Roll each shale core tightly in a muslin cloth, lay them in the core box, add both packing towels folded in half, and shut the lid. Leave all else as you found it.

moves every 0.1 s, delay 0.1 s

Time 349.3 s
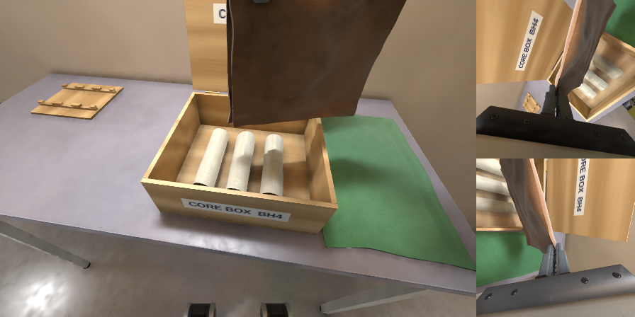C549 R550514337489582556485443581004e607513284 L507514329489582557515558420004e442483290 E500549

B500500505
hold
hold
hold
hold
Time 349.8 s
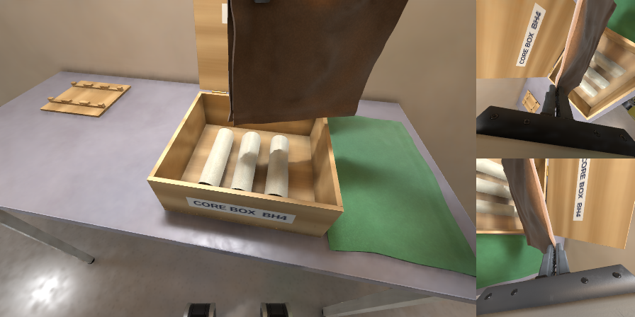C549 R550514337489582556485443581004e608513283 L507514329489582557515558420004e442483290 E500549

hold
hold
hold
hold
hold
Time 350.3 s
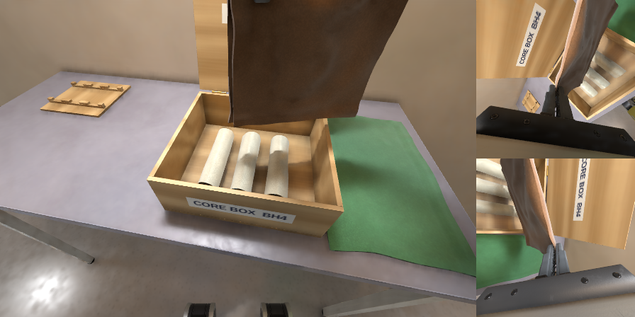C549 R550514337489582556485443581004e608513283 L507514329489582557515558420004e443483290 E500549

hold
hold
hold
hold
hold
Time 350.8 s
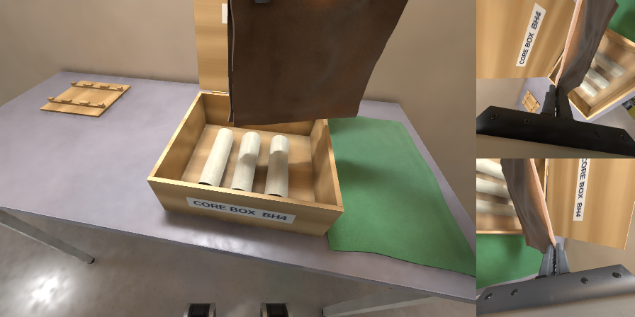C549 R550514337489582556485443581004e608513283 L507514329489582557515558420004e443483290 E500549

hold
hold
hold
hold
R498500501500501500500 L498500503500501500500
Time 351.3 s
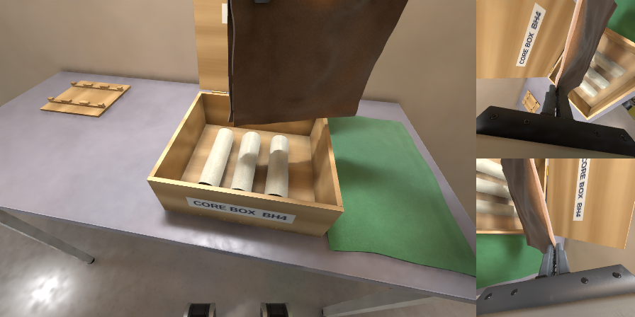C549 R550514337489582556485443581004e608513283 L507514329489582557515558420004e443483290 E500549

R495501503501503500500e498494500 L495501507500503500500
R491502505501505500500e496491501 L491502513501505500500
R489502506501506500500e492492505 L489502517501506500500
R487502508501508500500e487492509 L487503520501508499500
R485503509501509499500e486492510 L485503522502509499500
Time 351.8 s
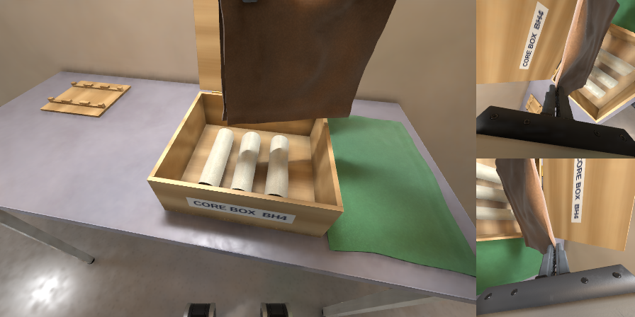C549 R545515340495581558493442581004e604510286 L502515336495581558507558419004e435486292 E500549

R484503509502509499500e485490509 L484503523502509500500
R484503509502509500500e485487507 L485503523501509500500
R485503509502509500500e484488507 L485503523501510500500
R485503508501509500500e482491509 L485503522502510500500
R486503507501509500500e484490506 L486503520502508500500
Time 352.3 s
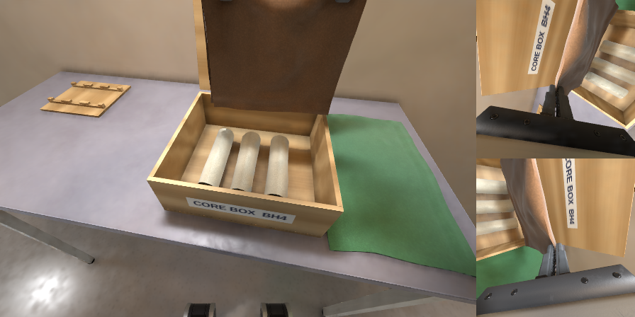C549 R537516345505580560506440579004e595504290 L494517349506580560493561421004e425492293 E500549

R489502507502508500500e486487503 L488502518501507500500
R492501505501506500500e490490502 L491501513501506500500
R494501503501504501500 L494501509501504500500
hold
R499501501 L500500501
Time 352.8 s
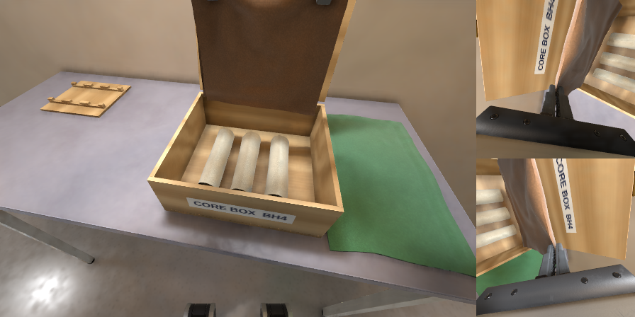C549 R532518347511579561514438577004e590500292 L490518355511579561486562423004e420495294 E500549

R500500500
hold
L500500500500501500500
hold
hold
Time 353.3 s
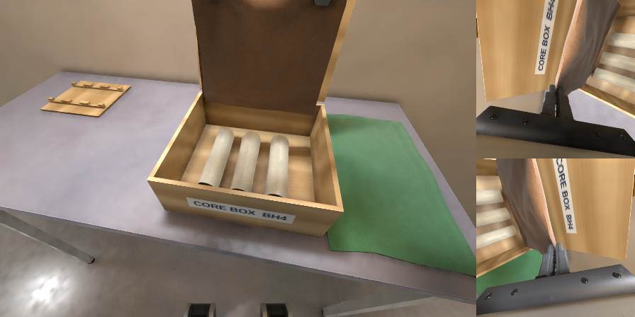C549 R532518347511579561514438577004e590500292 L490518355511579561486562423004e420496294 E500549

hold
hold
hold
hold
hold
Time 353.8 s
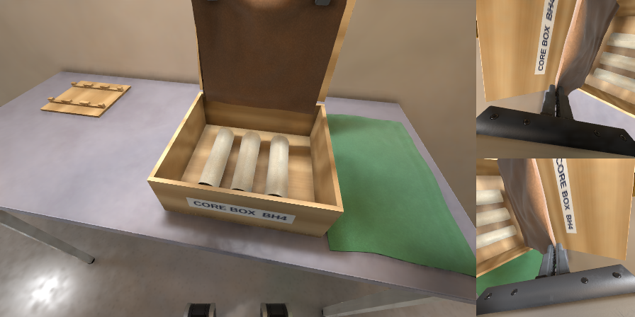C549 R532518347511579561514438577004e590500292 L490518355512579561486562423004e420496294 E500549

hold
hold
hold
hold
hold
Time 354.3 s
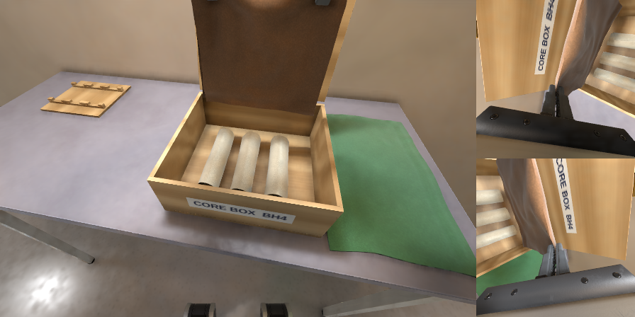C549 R532518347511579561514438577004e590500292 L490518355512579561486562423004e420496294 E500549

hold
hold
R501503503 L500503503
R501508506 L501508505
R502514508 L502514508
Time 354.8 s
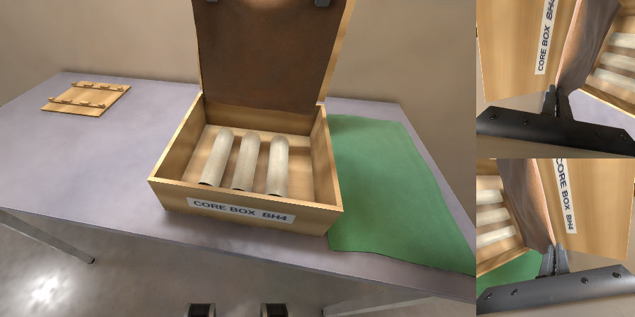C549 R533519348511579561514438577004e590501292 L490519356512579561486562423004e420497295 E500549

R501519509 L502519509
R501524507 L501524508
R501527504 L501527504
R500527499499501500500 L499526499499500500500
R499525494498501500500 L499525493498500501500
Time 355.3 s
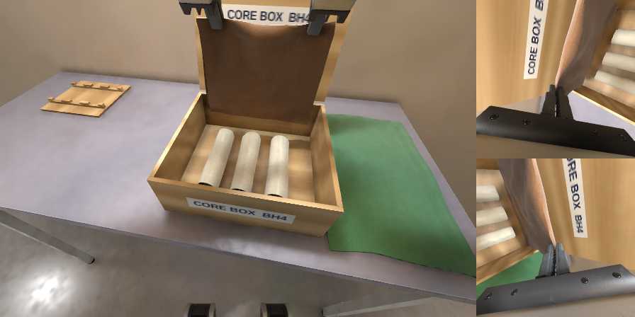C549 R533532351511579560514439578004e592508294 L490532359512579560486561422004e419503297 E500549

R497522485497500501500 L497523485497500501500
R496521478496500501500 L496521478496500501500e490504497
R495520476495500501500e504503498 L495520476496500501500e490502496
R496521477495500501500 L496521477495500501500
R497521478495500501500 L496521478494500501500
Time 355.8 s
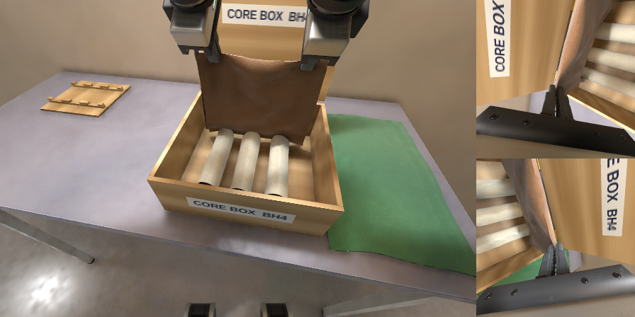C549 R531543341510583555515444581004e595511293 L488543349510583555485556418004e414505296 E500549

R496522478494500501500 L496522478494501501500
R495521479494500501500 L496521479495501501500
R496521479494500501500 L496521479495500501500
R497521479494500501500 L496522479494500502500
R496522478495500501500 L496522478494500502500
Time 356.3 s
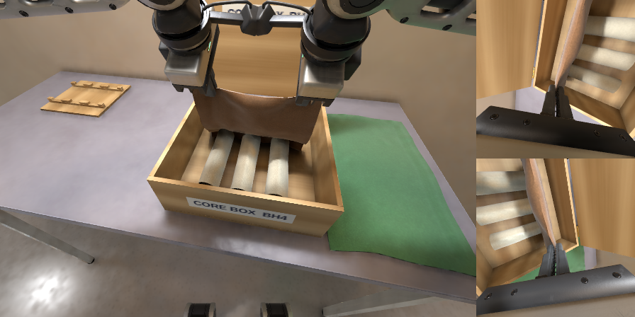C549 R529555329508588546516453587004e596515294 L486555337509588547484547413004e411509296 E500549

R496522478495500501500 L496522478494500501500
R496521478494500501500 L496521478494500501500e495505499
R496521478493500501500 L496521478494500501500e496504499
R496521478493500501500 L496520478494500501500
R495521478494500501500 L495521478493500501500
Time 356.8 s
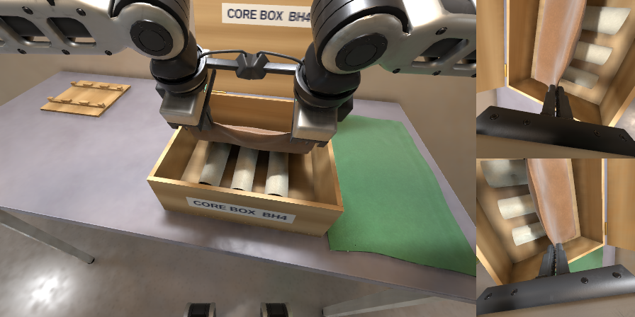C549 R527566317507593537517463591004e595520295 L484566325507593537483538409004e409512296 E500549

R495521478494500501500 L496521478493500501500
R496522479493500501500 L496522479493500502500
R497522479493500502500 L496522480493500502500
R497521482493500502500e498510501 L497521482493500501500
R497518485494500501500e500506501 L497519485494500501500
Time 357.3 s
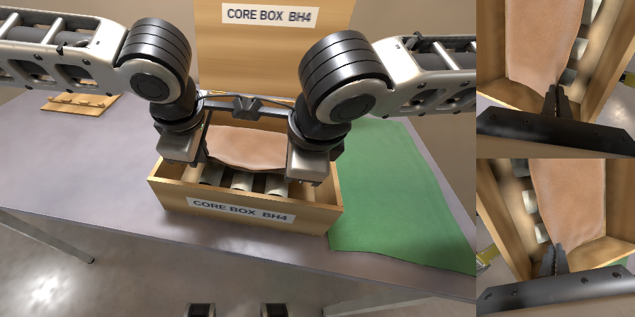C549 R525578306505596526518474595004e594527296 L482578314505597525482526405004e407518296 E500549

R497514489495500501500e499506501 L498514489495500501500
R499510493496500501500 L499510492496500501500
R500505496 L500505496498500500500
R500502499
hold
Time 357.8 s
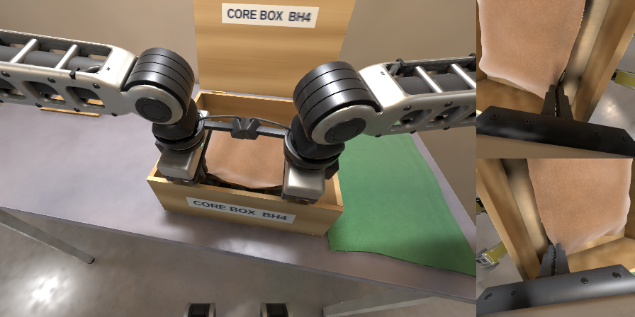C549 R524583303503598521518479596004e594528297 L481583310504598520482521404004e407520297 E500549

hold
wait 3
R500500500500500500510 L500500500500500500510
R500500500499500500508 L500500500500500500508
L500500500499500500500
R500500500499500500520 L500499501499500500511
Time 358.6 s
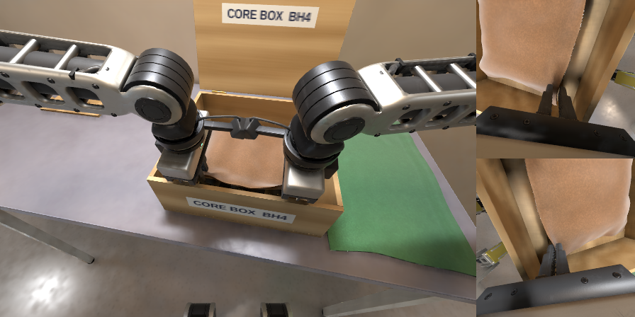C549 R524583303504598520518480596004e594528297 L481583310504598520482520404012e407520297 E500549

R500500501
R500499501499500500524 L500499501499500500508
R500499501 L500499501
R501499501499500500500 L500499502499500501500
R501499501498500500500 L500499502499500501500
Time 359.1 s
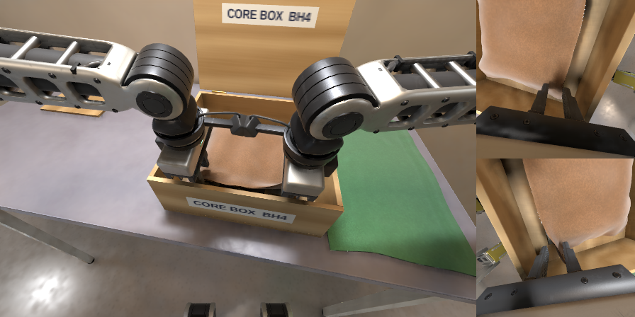C549 R524582303504598519518481597028e594528297 L481582311504598519482519403028e407520297 E500549

R500497502 L501498501498500500500
R500493502498500501500 L500494501498500500500
R500488502497500501500 L500489502497500501503
R501482503497500501500 L501481502497500501500
R500476503497500501504 L501475503497500500500
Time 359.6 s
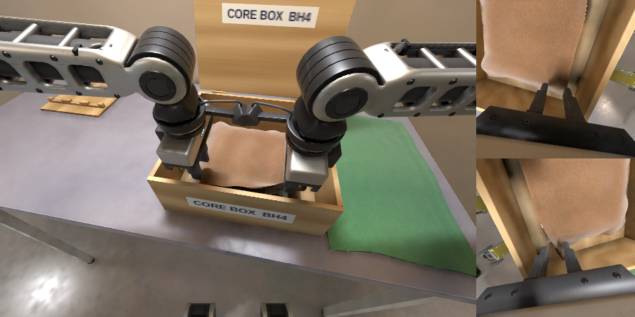C549 R524578304503599514518485597028e595527296 L481579312503599514482515403031e408519297 E500549

R501473504496500500500 L501473504496500501500e503486499
R501472506496500500505 L501472506496500501507e505484499
R501472509495500501500 L502472509495500501500
R502472511495500501505 L502472511494500501504
R503474512495500501500 L502473512495500501500
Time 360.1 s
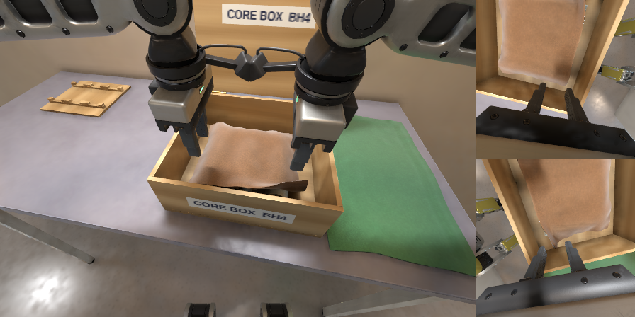C549 R525562308501600506518494598042e595520295 L482562316501600505482505402041e411511297 E500549

R502476512495500501500 L502476512496500501500
R502481510e498489499 L502482510497500501500
R501487508498500500500e497488499 L502487508498500500500
R501494504e499493499 L501493504499500500500
L500498501499500500503
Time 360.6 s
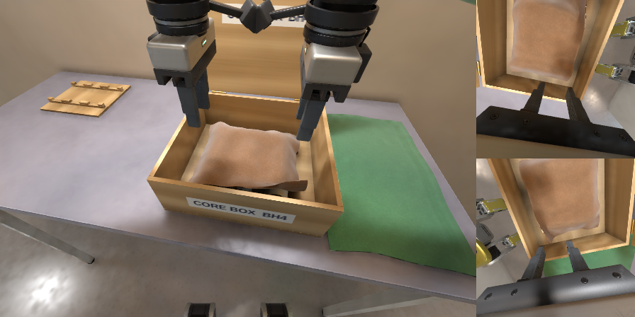C549 R526553313500600500518500598042e594515295 L483553321500600500482500402041e415508298 E500549

R500500501 L500500500500500500500
hold
R500500500
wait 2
B500500499
B500500492
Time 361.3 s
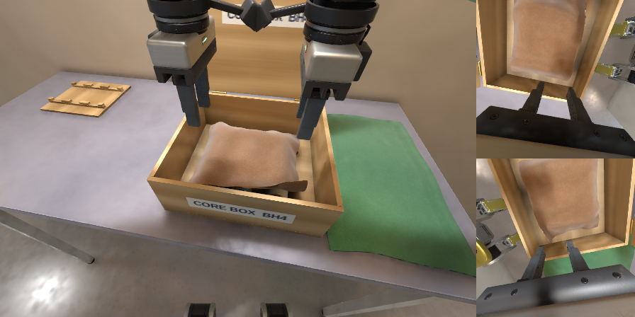C549 R526553313500600500518500598042e594515295 L483553321500600500482500402044e415508298 E500549

B500500478
R501500500 B500500462
B500500448
L501500500 B500500438
R501500500 L501500501 B500500432
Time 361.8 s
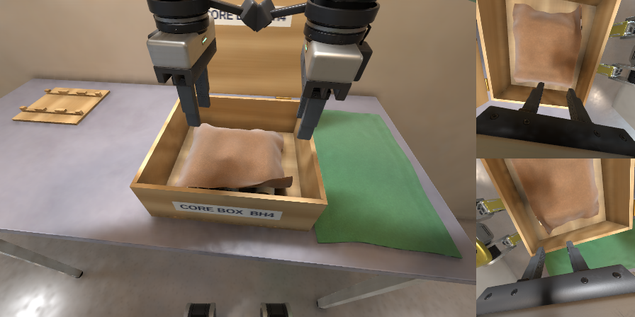C549 R526553313500600500518500598042e594515295 L483553321500600500482500402044e415508298 E500549

B500500429
B500500430
B500500435
L500500499 B500500444
B500500456
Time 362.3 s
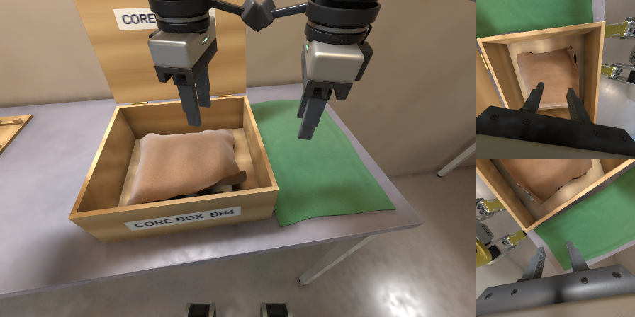C549 R526553313500600500518500598042e594515295 L483553321500600500482500402044e416508298 E500549

B500500471
R499500500 L499500500 B500500487
R498500500 L498500500
hold
hold
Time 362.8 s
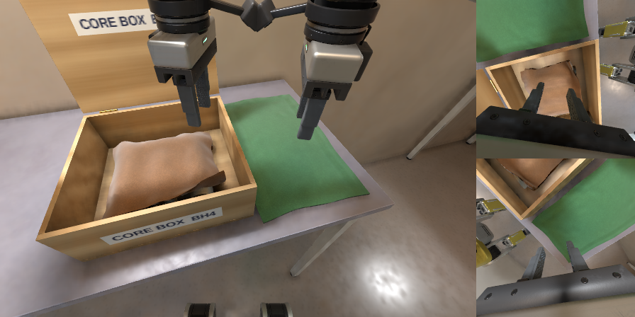C549 R526553313500600500518500598042e594515295 L483553321500600500482500402044e415508298 E500549

hold
R505500507500499500500 L504500504500499500500
R510500515500497500500 L509500508500497500500
R516501524500495500500e506500496 L516501513500495500500
R520502531500493500500e506496495 L520502518500493500500
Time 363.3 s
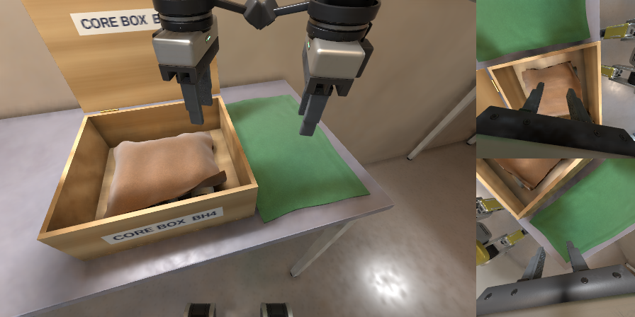C549 R529553317500600500515500599042e596516294 L486553323500600500485500401044e420508299 E500549

R523503537500492500500e505498496 L523503521500492500500
R526504539500491500500e504503498 L525505522500491500500
R526506538501491500500e502505500 L525506522500491500500
R524507537501490500500 L523507521501491500500
R521508534501490500500 L520508519501490500500
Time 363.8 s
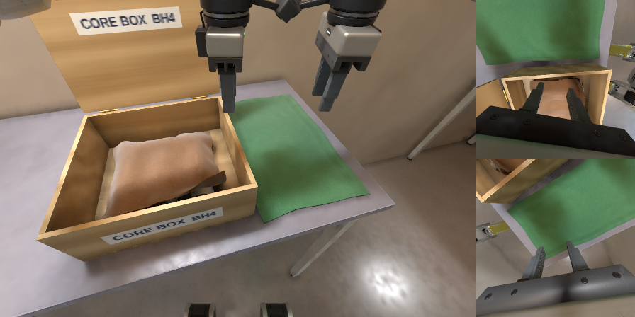C549 R542556337500600500499500600042e597517294 L498556334500600499501499400044e435509304 E500549

R519510531500490500500 L518509518500490500500
R516511527500491500500 L516510516500491500500
R514511524501491500500 L514511514501491500500
R511512520501490500500 L511512512501490500500
R508513517501491499500 L508514510500491500500
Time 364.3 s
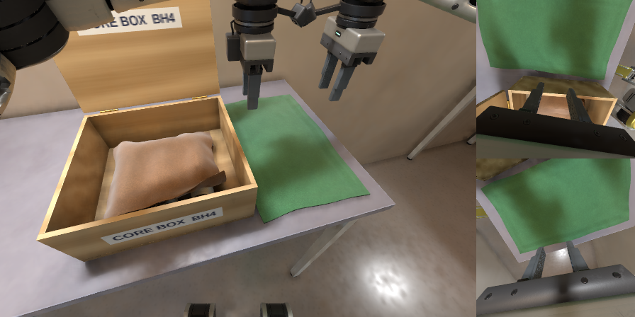C549 R550561351499600499483500599042e594520296 L507560342500600500517500401044e446512305 E500549

R506517514501494499500 L505518509500494500500
R504522511500497500500 L503522508501496499500
R503532509 L502531507e502514503
R503539509 L501539506500500500500e502517502
R502544507 L501544505e503521502
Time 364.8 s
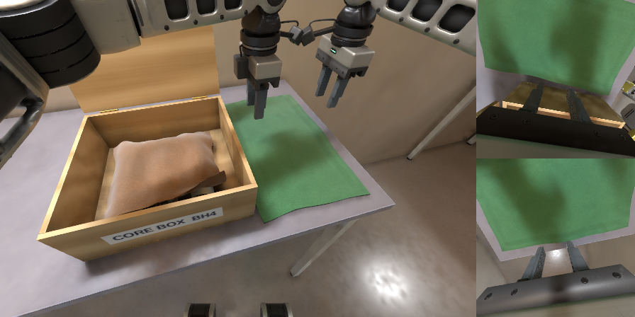C549 R554572358500600499473501596042e592525298 L509572347500600500527500404044e450518306 E500549

R501544505 L501544504500501500500
R501538504 L501538503
R501530502501501500500 L500530502
R500523501 L500523501
R500518500 L500518500
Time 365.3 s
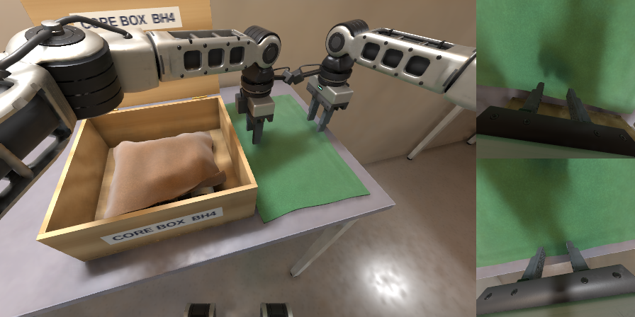C549 R554593361500600500474500597042e591535299 L510593349500600500526500403044e452529307 E500549

R500513500 L500513500
R500509500 L500509500
R500505500 L500505500
R500503500 L500503500
hold
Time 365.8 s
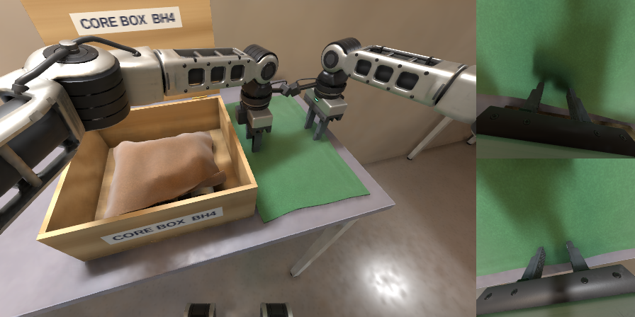C549 R554600361500600500474500597042e590538299 L510600349500600500526500403044e453533307 E500549

L500501500500500500497
hold
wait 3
R500501500
R500502500 L500502500500500500503
R500503500 L500503500
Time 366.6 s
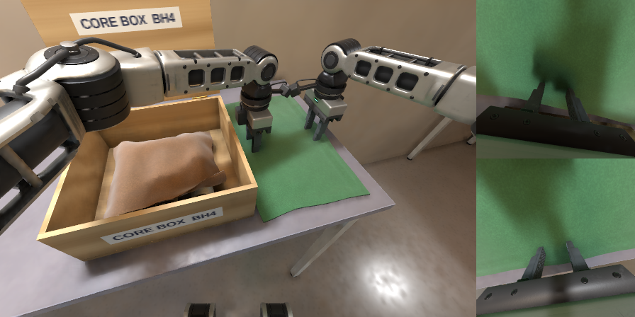C549 R555600361500600500474500597042e590538299 L510600349500600500526500403045e453533307 E500549

hold
R500503500 L500503500500500500497
R500504500
R500504500500500500493 L499503500500500500493
hold
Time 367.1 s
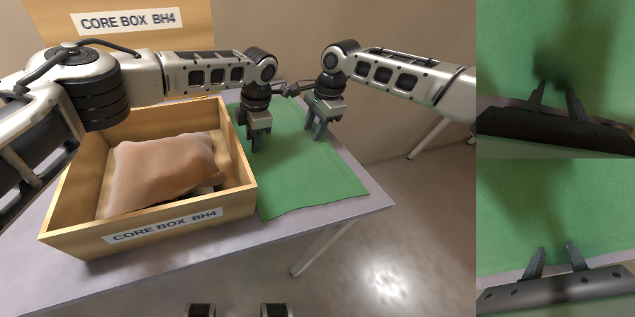C549 R555600361500600501474499597042e590538299 L510600349500600500526500403035e453533307 E500549

hold
L500504500
R500504500499500500494 L500504500499500501494
hold
hold
hold
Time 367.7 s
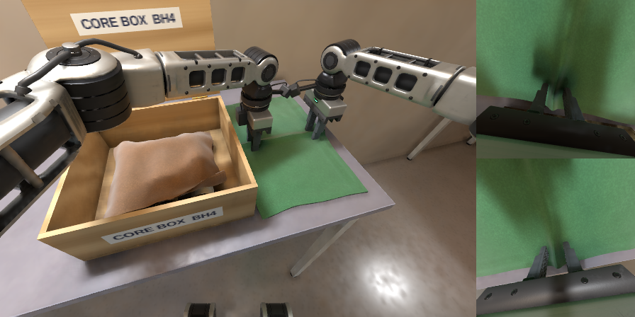C549 R554600361500600500474500597030e590538299 L510600349500600500526500403029e453533307 E500549

R500505500500500500493 L499504500500500500493
hold
R501504500
hold
R501504500499500500494 L499504500499500500494
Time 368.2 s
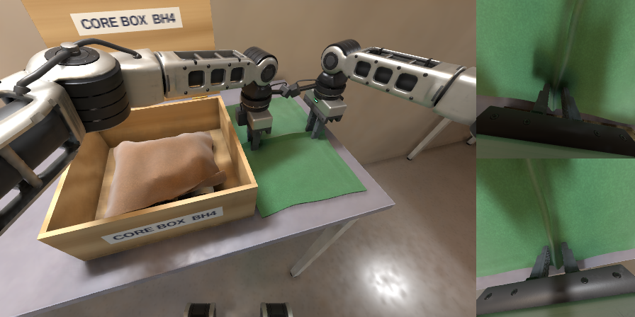C548 R554600361499600501474499597023e590538299 L510600349500600500526500403023e453533307 E500549

hold
hold
L500504500500500501500
R500504500500500499494 L500504500500500501494
hold
hold
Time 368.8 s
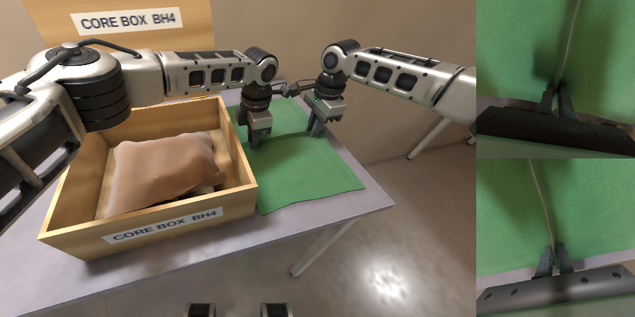C548 R554600361500600501475499597012e590538299 L510600349500600500526500403012e453533307 E500549

hold
R500504500499499500495 L499504501500500500495
hold
R501504500500500500500
hold
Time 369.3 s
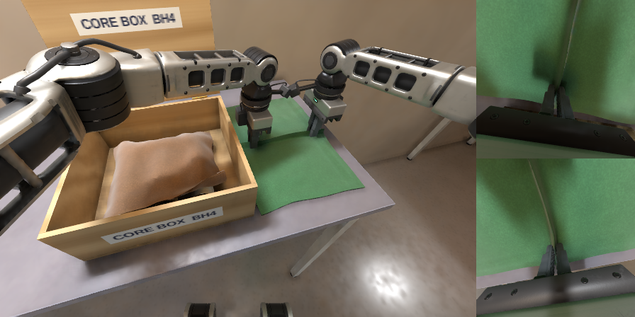C548 R554600361500600500474500597007e590538299 L510600349500600500526500403007e453533307 E500549

hold
hold
hold
R500505500
hold
hold
R501504500
hold
hold
R500505500
hold
hold
hold
hold
R501504500
hold
hold
hold
R500505500
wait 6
R501504500
hold
hold
R500505500
hold
hold
hold
hold
hold
R501504500
hold
hold
R500505500
hold
hold
hold
hold
hold
R501504500
hold
hold
R500505500
hold
hold
hold
hold
R501504500
hold
hold
hold
hold
R500503500 L499502500
R500501500 L500500500
R500498500 L500497500
R500494500 L500493500
R500489500 L500489500
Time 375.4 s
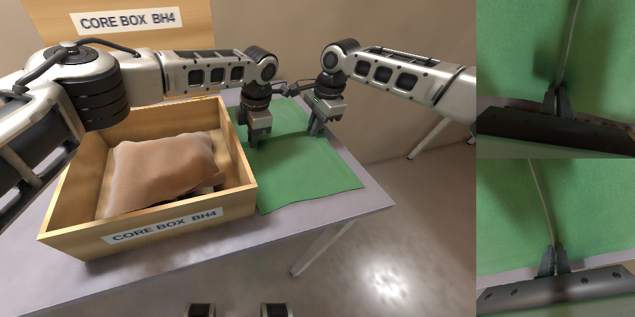C549 R554599361500600500474500597006e590538299 L510599349500600500526500403006e452533307 E500549

R500486500 L500485501
R500483500 L500483501
R500482500 L500482500
R500480500501500500500 L501480500501500500500
R499478501503500501500 L500478500502500501500
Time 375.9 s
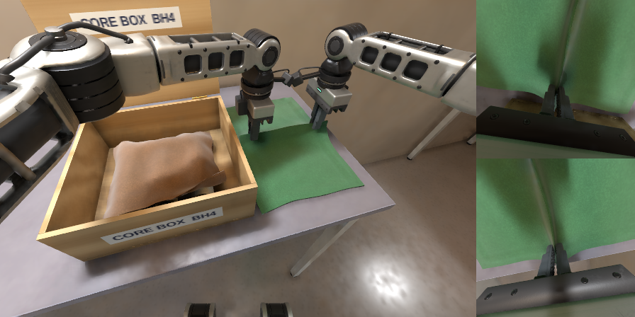C549 R554592361500600500474500597006e591535299 L510592349500600500526500404006e452529307 E500549

R499475500504500501500 L500475500504500502500
R500472500505500502500 L500472500506500502500e496478498
R500468500506500502500 L500468500506500501500
R501466500506500502500 L500466500506500502500
R500464499506500501500e507483495 L500464499506500502500
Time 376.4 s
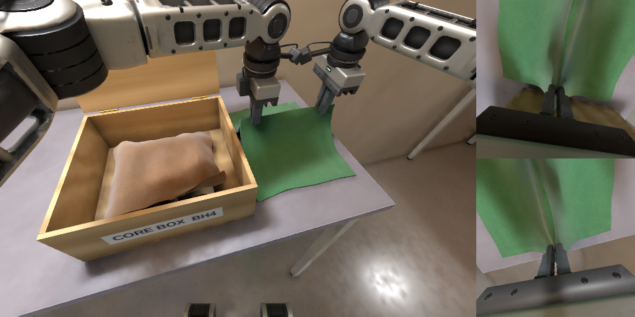C549 R554577361497600509474491596006e595530296 L510577349498600508526509404006e450520306 E500549

R500463499506500501500e507482494 L501463498506500502500
R501463498506500502500 L500462498506500501500
R501463498506499502500 L501463498506500502500
R501464498506499502500 L501464498506500502500
R500464498507500502500 L501465497507500502500
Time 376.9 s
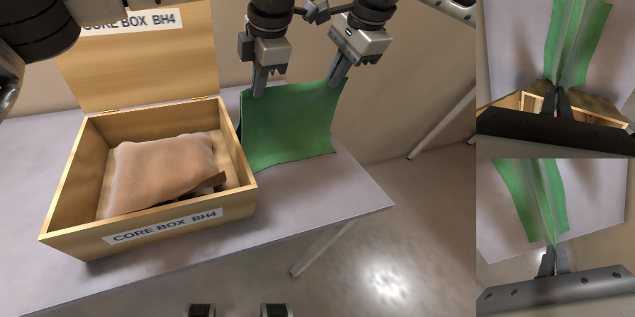C549 R554556360494598521474478594006e599521292 L510556348494598521526522406006e450507303 E500549

R500466497508500502500 L500467496508500502500
R502467495508500502500 L501467495508500502500e502478490
R502467494508500502500e509488489 L502467494508500502500
R502468492508500502500 L503468492508499503500
R502468490508500502500 L503468490509499503500
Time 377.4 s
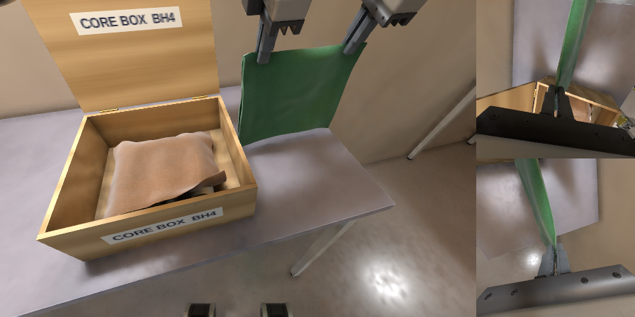C549 R555539358491594534475465590006e603516289 L511538346491594533525535409006e450497299 E500549

R504469489509500503500 L503468488509500502500
R504468488509499503500 L503468487509500502500
R504469487508499502500 L504469487508500503500
R503472488507500502500 L504472487507500503500
R503476489507500502500 L503476489507500502500
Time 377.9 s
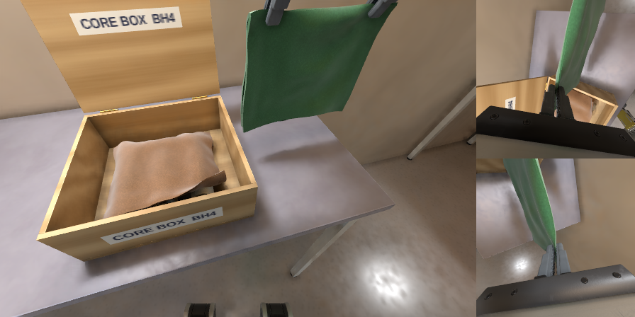C549 R557520351486586549477449583006e609511282 L513520339486586549523551417006e453486292 E500549

R502482492505500501500 L502482491505500501500
R502487494503500501500 L502488494503500501500e502490492
R501494497 L501494497e502494494
hold
hold
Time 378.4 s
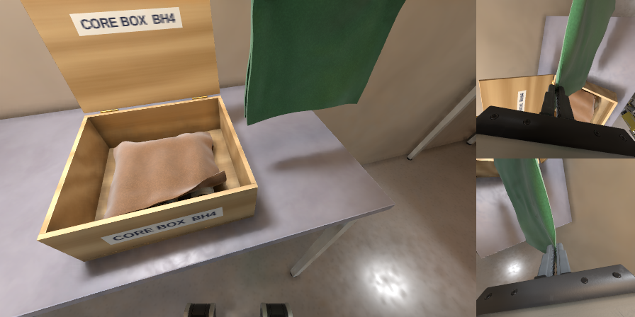C549 R558513348484582555478443579006e610510279 L514513336484582555522557421006e454482289 E500549

hold
R500499500501500500500
hold
R500500500
hold
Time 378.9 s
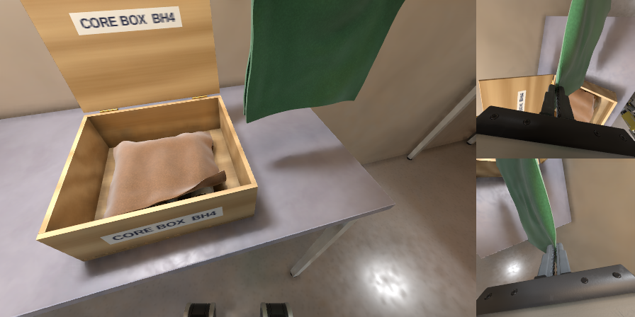C549 R558512348484582555478442579006e610510279 L514512336484582555522557421006e454482289 E500549

L500500500501500500500
hold
hold
hold
hold
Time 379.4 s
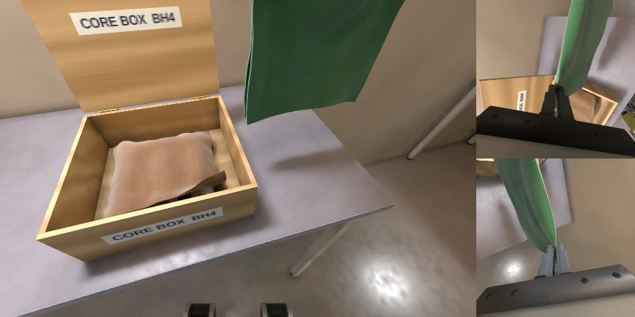C549 R558513348484582555478442579006e610510279 L514512336485582555522557421006e454482289 E500549

hold
hold
hold
hold
hold
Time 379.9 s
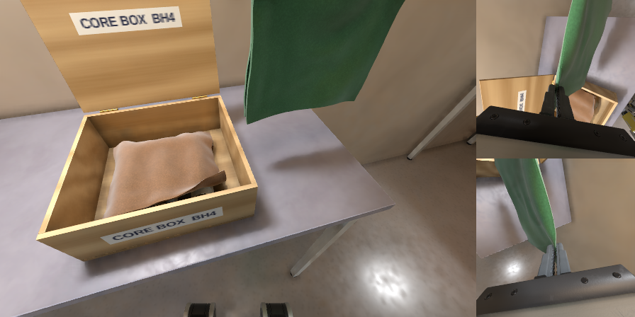C549 R558513348484582555478442579006e610510279 L514512336485582555522557421006e454482289 E500549

hold
hold
hold
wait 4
B499500504
B496500515
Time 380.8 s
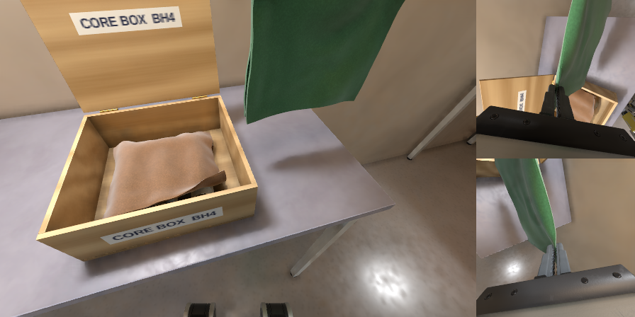C549 R558513348484582555478442579006e610510279 L514512336485582555522557421006e454482289 E500549

B491500530
R498500500 B486500545
L498499499 B482499557
L498500500500499500500 B480499565
R500499500 L499500500 B479498570
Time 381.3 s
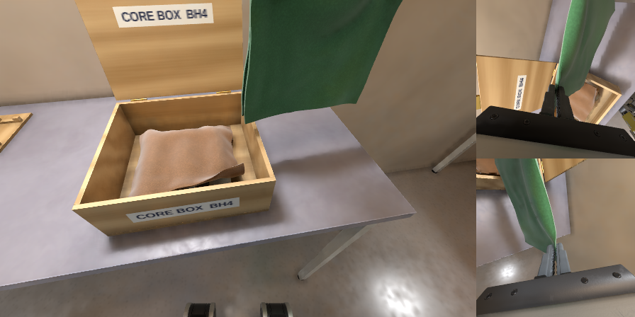C549 R558513348484582555478442579006e609510281 L514512336484582555522557421006e452482286 E500549

B479498571
B480499568
R500500500 B482499561
B485499550
B489499537
